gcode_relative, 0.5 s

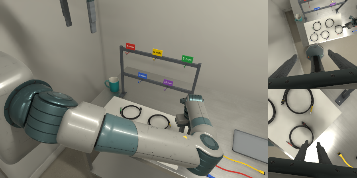R 594 -484 77, 0 0 -100, 64 -77 0, 35. L 443 10 640, 0 0 -100, 0 -100 0, 128. Camera -92 -582 917, 67 41 -62, 53 -85 0

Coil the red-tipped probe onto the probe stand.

T1 G91 G1 X2.9 Y-0.2 Z-44.7 A-0.3 B-0.2 C0.0 S35.1
